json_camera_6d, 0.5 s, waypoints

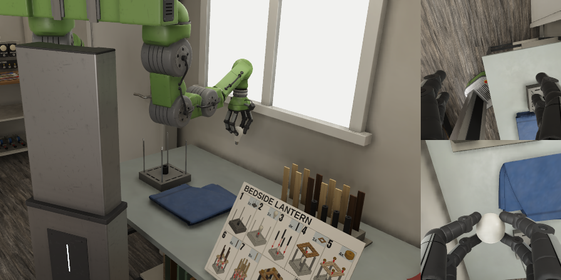R 115 -39 1717, -4 94 34, -82 16 -55, 25, tips 18 -21 146, 18 20 146, -18 20 146, -18 -21 146. L -590 -169 1829, -3 94 34, 87 -14 47, 126, tips 18 74 147, 18 -74 147, -18 -74 147, -18 74 147. Base. Camera 826, 4 -94 -34
{"right": {"position": [0.115, -0.039, 1.717], "rotation": [0.571, 0.298, -0.765, -0.820, 0.165, -0.548], "gripper": 0.025, "thumb": [0.018, -0.021, 0.146], "index": [0.018, 0.020, 0.146], "middle": [-0.018, 0.020, 0.146], "ring": [-0.018, -0.021, 0.146]}, "left": {"position": [-0.590, -0.169, 1.829], "rotation": [-0.487, -0.309, 0.817, 0.873, -0.137, 0.469], "gripper": 0.126, "thumb": [0.018, 0.074, 0.147], "index": [0.018, -0.074, 0.147], "middle": [-0.018, -0.074, 0.147], "ring": [-0.018, 0.074, 0.147]}, "base": [0.000, 0.000, 0.000]}

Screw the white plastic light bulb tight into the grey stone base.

{"right": {"position": [0.033, -0.049, 1.737], "rotation": [0.985, 0.092, -0.148, -0.170, 0.332, -0.928], "gripper": 0.010, "thumb": [0.018, -0.010, 0.142], "index": [0.019, 0.004, 0.140], "middle": [-0.017, 0.004, 0.140], "ring": [-0.017, -0.005, 0.140]}, "left": {"position": [-0.590, -0.169, 1.829], "rotation": [-0.483, -0.313, 0.818, 0.875, -0.132, 0.466], "gripper": 0.126, "thumb": [0.018, 0.074, 0.147], "index": [0.018, -0.074, 0.147], "middle": [-0.018, -0.074, 0.147], "ring": [-0.018, 0.074, 0.147]}, "base": [0.000, 0.000, 0.001]}
